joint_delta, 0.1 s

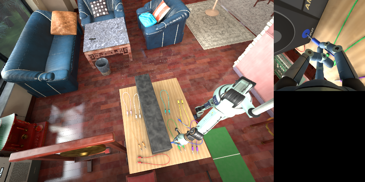R joints -28 51 73 -37 27 -120, 666 288 62, 51 0 -86, -86 5 -51, 13, tips 0 27 99, 7 5 147, -5 6 146. Torso joints 304. Base. Camera 918 402 1254, -2 -51 -86, -98 20 -9

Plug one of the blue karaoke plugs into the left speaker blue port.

R504512475516508479501t500500500i486498493m516497491
